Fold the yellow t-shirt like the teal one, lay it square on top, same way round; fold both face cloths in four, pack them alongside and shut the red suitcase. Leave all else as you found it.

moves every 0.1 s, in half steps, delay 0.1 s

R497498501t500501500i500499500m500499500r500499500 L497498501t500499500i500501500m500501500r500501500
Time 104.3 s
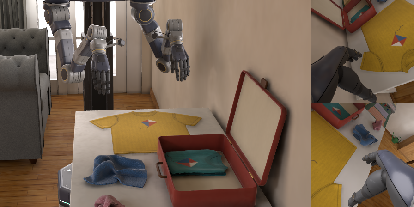C521 R450672741500600500520500402096t515488623i521606624m504606625r487607622l472604602e407677804 L529675798500600500480500598096t515512623i521394624m504394625r487393622l472396602e521681875

R499500504 L498498499
R501500509i500498501 L497498497500502500500i500502501
R503500516500498500500t500501501m500498500r500498500l500498501 L496500494500504500500t500499501m500502500r500502500l500502501
R505500523500496500500t500503501i500498501m500499500r500499500l500499500 L494500492500506500500t500497501i500502501m500501500r500501500l500501500
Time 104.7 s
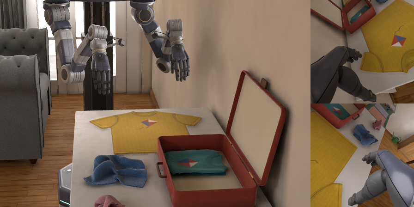C521 R451672742500600500521500402096t515489623i521604625m504605625r487605622l472604603e407677804 L529675797500600500481500598096t515511623i521396625m504395625r488395622l472396603e522680874

R505502527500494500500t500506502i500497501r500496500l500497502 L494500487500508500500t500494502i500503501r500504500l500503502
R507502530t500510502i500495501m500499500r500494500l500496502 L495502485498508499500t500490502i500505501m500501500r500506500l500504502
R508506530500496500500t500504500i500497500m500496500r500497500l500499501 L492504487498508499500t500496500i500503500m500504500r500504500l500501501
R508508530500494500500t500501499i500497499m500495500r500496500l500499501 L492506487500510500500t500499499i500503499m500505500r500504500l500501501
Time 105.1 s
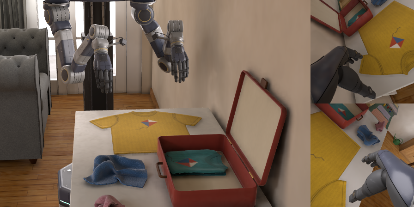C521 R453673748500600500524500403088t515498625i521599626m504603625r488600622l472600605e406679807 L528675794500600500487500599088t515502625i521401626m504397625r488400622l472400605e523680873

R508508530501494498500t500500499i500497499m500495500r500496500 L494508487500510500500t500500499i500503499m500505500r500504500
R507510530501494498500t500502500i500496500m500495500r500495500l500497501 L494508487500510500500t500498500i500504500m500505500r500504500l500503501
R507512528500494500500t500504500i500496500m500495500r500496500 L492508487500508500500t500496500i500504500m500505500r500504500
R507512528500496500500t500504500i500496500m500495500r500496500l500498501 L494510487499508497500t500496500i500504500m500505500r500504500l500503502
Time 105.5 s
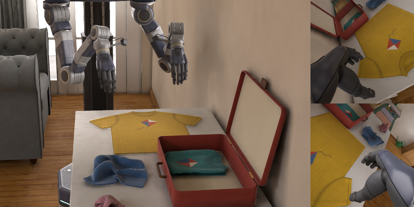C521 R455675755500600500529500404082t515499625i521595625m504597625r488595622l472598605e405681811 L527677791500600500494500600082t515501625i521405625m504403625r488405622l472402605e525679872

R508514526500496500500t500504500i500495500m500495500r500496500l501494503 L493512489498510499500t500496500i500505500m500505500r500505500l501506503
R508516526500494500500t500502500i500499500m500499500r500496500 L495514490500510500500i500502500m500501500r500505500l501507503
R506518525500494500500t500512500i500494500m500497500r500496500l501493503 L495516490500508500500t500487500i500507500m500503500r500504500l501507503
R506520525500494500500t500503500i500496500m500496500r500496500l500499500 L495516490500508500500t500497500i500504500m500504500r500504500l500501500
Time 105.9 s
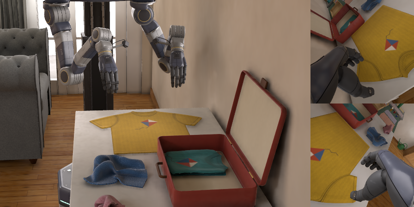C521 R457678759500600500532500405075t515502625i521591625m504593625r488591622l473593608e404682814 L526680788500600500501500600074t515498625i521409625m504407625r488410622l473408608e524680872

R507522523t500504500i500495500m500495500r500495500l500496501 L493516491500510500500t500496500i500505500m500505500r500504500l500504501
R507522523500496500500t500501500i500497500m500495500r500496500l500496501 L493518491500510500500t500499500i500503500m500505500r500504500l500504501
R507522523500494500500t500503500i500495500m500495500r500495500l499497500 L494520492498508499500t500497500i500504500m500505500r500505500l499503500
R505526523501494498500t500504500m500495500r500496500l499500499 L496522492498508499500t500497500i500504500m500505500l499499499
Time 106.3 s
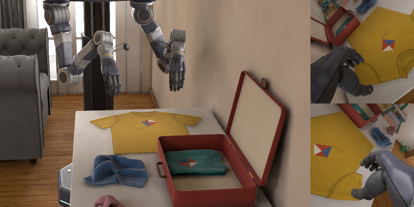C521 R459684765499600500536500407062t515509625i521584625m504587625r488585622l474584611e400685819 L525685786500600500509500600061t515491625i521416625m504414625r488415622l473416611e522681871

R505526521499494497500i500495500m500495500r500495500l499502499 L496524492500510500500t500497500i500504500m500505500r500505500
R505528521500494500500t500504500i500496500m500495500r500496500l499502498 L496524492500510500500t500496500i500504500m500505500r500504500l499498498e499500504
R505530521500496500500t500504500i500495500m500495500r500495500l499497498 L496524494500508500500i500505500m500505500r500505500l499503498
R505530521500496500500t500504500i500496500m500495500l499505499 L496526494500508500500t500496500i500504500m500505500r500504500l499497499
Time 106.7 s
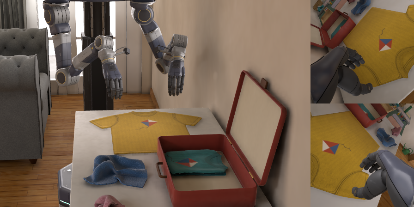C521 R461690769500600500540500408052t515513625i521579625m504580625r488579622l473582610e397687824 L524691784500600500516500599051t515487625i521421625m504420625r488421622l473418610e520682872

R505536521500494500500t500504500i500496500m500495500r500496500l500508499 L496532494500510500500t500496500i500504500m500505500r500504500l500492499
R506544519500494500500t500504500i500496500m500495500r500496500l500508499 L495540496498508499500t500496500i500504500m500505500r500503500
R505552517500494500500t500504500m500496500 L495550496498506499500t500496500m500504500r500503500
R504558514500494500500i500499500m500499500r500497500 L495558496501506498500i500501500m500501500r500503500
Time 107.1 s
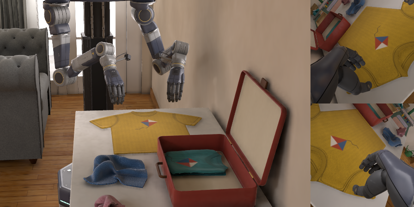C521 R462700773500600500544500410042t515518625i521574625m504574625r488575622l472590609e392689830 L524700782500600500522500598042t516483625i521426625m504426625r488425622l472410609e514684873

R500552511499494497500t500511498i500494499m500497499 L496552499501506498500t500488498i500506499m500503499
R499538508t500503500i500499500m500498500l500496500 L498538499500504500500t499497500i500501500m500501500l500504500e481506506
R501522504500498500500t500507499i500496500m500497500l500488500 L497520501t500493499i500504500m500503500l500512500
Rt501513497i500493499m500495499l500486500 L499506502t500503501i500498501m500500501l499512500
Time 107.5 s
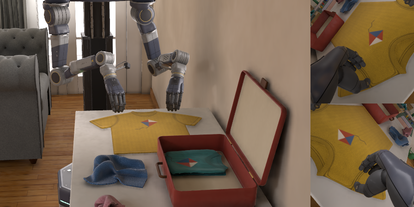C521 R463709775500600500546500411033t515524624i521571625m504572625r488573622l473585609e388689834 L524709782500600500525500597033t515476624i521429625m504428625r488427622l473415609e509686874

Rt500498500i500501500m500501500 L499500502
R497498501 Ll500505500
Rt499490502m500503501
L497498501
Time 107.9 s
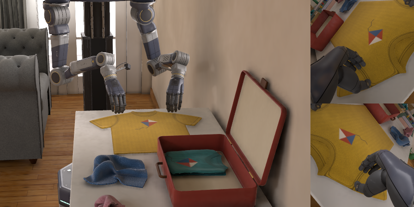C521 R463709775500600500547500412034t515523624i521572625m504572625r488573622l472575609e388689834 L524709782500600500525500597035t515478625i521428626m504428626r488427622l472425609e509686874

hold
R497498503 L497498501
L497496503
R497498501
L497498501
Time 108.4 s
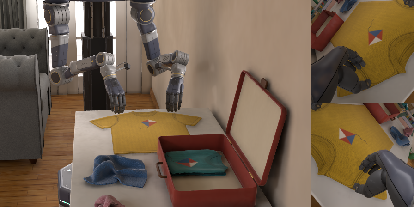C521 R463709775500600500547500412036t515521624i521572625m504573625r488573622l472575609e388689835 L523709782500600500525500597035t515478625i521428626m504428626r488427622l472425609e509686874

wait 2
R497502501 L499502502
R497506501 L499506502
R499510502 L497510501
R500514500 L498514499e477506492
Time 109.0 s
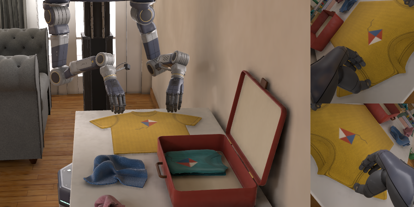C521 R463710775500600500547500412036t515521624i521572625m504573625r488573622l472575609e388689835 L524710782500600500525500597035t515478625i521428626m504428626r488427622l472425609e508686874

R500516500 L500516500e470508489
R498518499 L498516499e474508491
R497518501 L499516502e477508492
R499514502 L499514502e477506492
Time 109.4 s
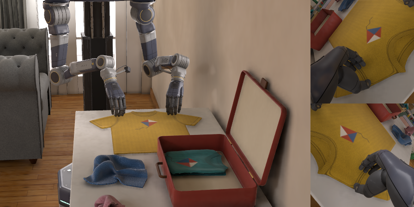C521 R463714775500600500547500412036t515521624i521572625m504573625r488573622l472575609e387689836 L524714781500600500525500597035t515478625i521428626m504428626r488427622l472425609e502688871

R500510500 L500510500e482504492
R500506500 L498506499e486502493
Le492502497
hold
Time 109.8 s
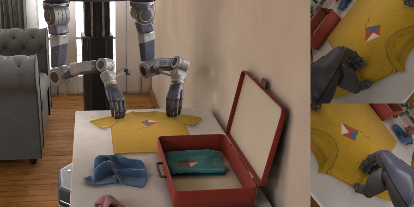C521 R463716775500600500547500412036t515521624i521572625m504572625r488573622l472575609e387689836 L524716781500600500525500597035t515478625i521428626m504428625r488427622l472425609e498688870

hold
L499502502m499499500
R497504501 L499504502
R497506501 L499508502
Ri501501501m499500500 Li501499500m500499500e487502494
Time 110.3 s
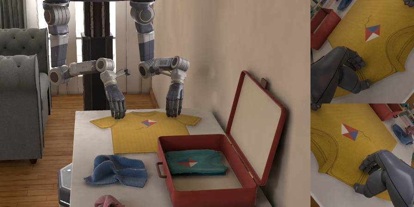C521 R463716775500600500547500412036t515521624i521572625m504572625r488573622l472575609e386689836 L524716781500600499525501597035t515478625i521428626m504428625r488427622l472425609e498688870

Li501499499
Lt500501499
R499506502
Rt500501500i500499500r500497500l500497500 Lt500499500i500502501m500501501r500502500l500501500
Rt500505499i500497499m501499500r500493500l500493500 Lt500493499i500501500m500501500r500504500l500504500
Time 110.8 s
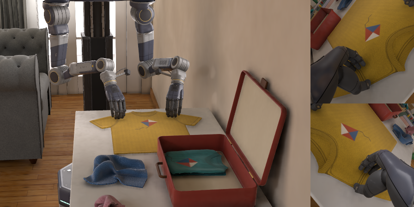C521 R463716775500600499547499411035t515521624i521571626m503572625r488572622l472575609e386689836 L524716781500600500525500597036t515479624i521428625m504428625r488427622l472426609e497688869

Rt501510498i500495499m501498500 Lt501483497i499506500m500503500
Rt501512498i500494499m500497500 L499506502t502474492i499511497m500506498r500503500l500504500
Rl500498500 Lt502482495i500510498r500503500
R499504504t500511497i499493498m500496499r500499500l500498500 L499504504i500507499m500505500r500504500l500503500
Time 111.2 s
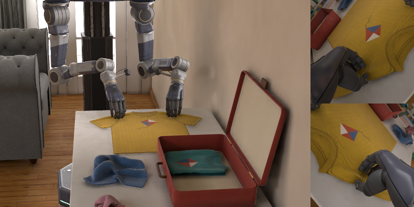C521 R463716774500600499547499412021t516532623i521566625m504569625r488566622l472568609e386689836 L524716781500600500525501597006t517456618i520436623m504433623r488432622l472430609e497689869

Rt500507498i499494499r500497500l500497500 Lt499502502i500502501r500504500l500504500e490502492
R497502503t500507498i500494499m500496499l500497500 Lt499504503r500504500l500504500
Rt500503500i500496500m500498500r500497500l500497500 L499500502t499506503r500504500l500504500
Rt500500501 Lt499505503i500500501m500501501l500504500
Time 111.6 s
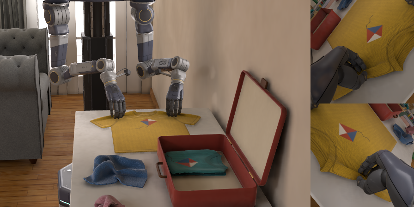C521 R463716775500600500547500412008t516540620i521561624m504565623r488563622l472565609e386689836 L524716781500600500525500597007t516459621i520438624m504436624r488437622l472435609e496689868

Rt500496502i500499501m500499501r500498500l500498500 Lt499505502i500499501r500503500
Rt499495502r500497500l500498500 Lt499504502
Rl500497500 Lt500505501i500498500r499500500l500499500
R499502502t500499501i500499500m500499501r500497500 Lt500505501r500498500l500498500
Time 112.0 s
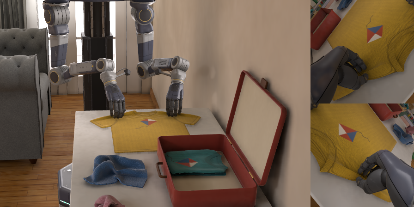C521 R463716775500600500547500412011t516536623i521560625m504564624r488560622l472562609e386689836 L524716781500600500525500597012t515464623i520438625m504437625r488440622l472437609e496689868

Rm500498500l501498500 Lt500506501i501499501r500497500l500497500
Lm500500501
Rt500502500i500498500r500499500l500498500 Lt500502501i500501501m500502501r500501500l501500500
Rt500505498i500496499m500498500r500499500 Lt500496499m500501500r500504500l500504500
Lt501487497i500504499m500503499l500505500
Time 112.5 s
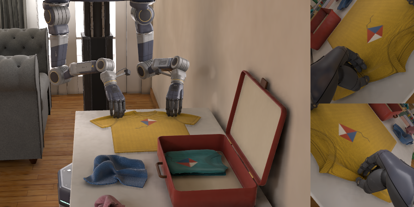C521 R463716774500600500547500412009t516537623i521560625m504563624r488558622l472560609e387689836 L524716781500600500525500597016t515469624i521438625m504438625r488438622l472435609e496689868

Rt500503499m500498500r500498500l500499500 Lt501482494i500507497m500504498r500504500
Rt500502500 Lt501484495i500508497
Rt501508497i500494498m500497499 Lt501489496i499507498m500504499l500501500
Rt501515494i499491497m500495498 Lt501488495i499508497m500503499
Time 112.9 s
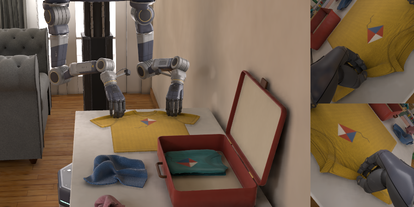C521 R463716774500600500547500412004t516540622i521558624m504561624r488556622l472559609e387689836 L524716781500600500525500597000t516455621i521441624m504441624r488442622l472440609e496689868

Rt502519492i499488496m500494498l500499500 Lt502483492i499512496m500505499r500501500l500502500
Rt502522490i499486495m500494498 L501502503t503479489i500514495m500506498
Rt503525487i499483493m501493498r500499500l500498500 Lt503478488i500515494r500502500
Rr500498500 Lt503479489i499516494m501506498l501502500
Rt503525486i499482492m501493497l501498500 Lt503479489i498517494r500502500
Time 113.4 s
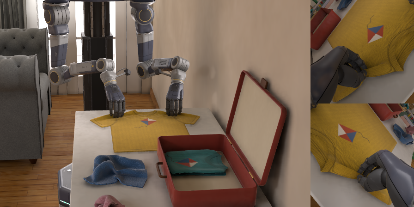C521 R463716775500600500547500412000t516543622i520558625m505557624r488555622l472557609e387689836 L524716781500600500525500597000t516452620i522441624m504443624r488444622l472442609e496689868

Rt503527485i499480492m500492497r500498500 Lt504477487i498518493m501507497
Lm500508497r500502500l500502500
Rl500499500 Lt504476486i499519492
Rt505528485i504479492m500492497r500499500l500499500
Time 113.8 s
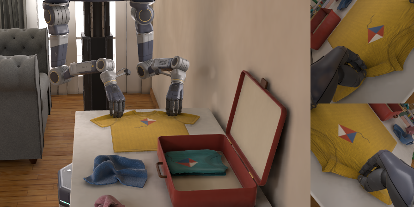C521 R463716775500600500547500412000t514543622i516558625m504556624r488553622l473555609e387689836 L524716781500600500525500597000t516452620i522442625m504444624r488446622l473444609e496689868

Lr500501500
Rr500499500l500499500 Lt504476486m501508496
Rt506530484i504479491m501492496r500498500l500498500 Ll500501500
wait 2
R495494502i504478491 L499494504e492502493
R495486502 L499486504e494502494
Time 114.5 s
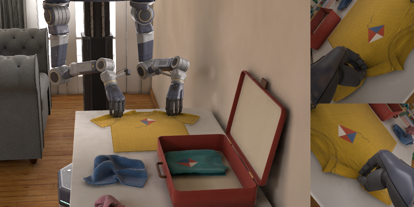C521 R463716775500600500547500412000t514543622i516558625m504555624r488551622l473553609e387689836 L524716782500600500525500597000t516451620i523442625m504444624r488447622l472446609e496689868

R496474505 L496474505e501500496
R495464509m501491496 L495462509
R494458513 L492458512
R491456514500502500500t505531483 L489456513
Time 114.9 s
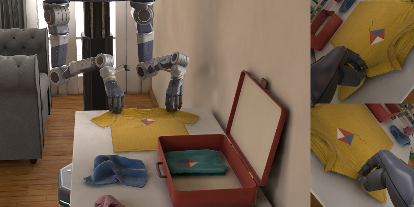C521 R462710776500600500547500411000t515543622i517557625m504555624r488551622l473553609e387689836 L523710783500600500525500597000t516451620i523442625m505444624r488447622l472446609e496689867

R488458515500504500500 L487456514500498500500
R484460516500504500500r500499500 L484458516500494500500
R479460518500504500500i503477490l500499500 L481460519500494500500
R476460519500506500500 L476462521500496500500
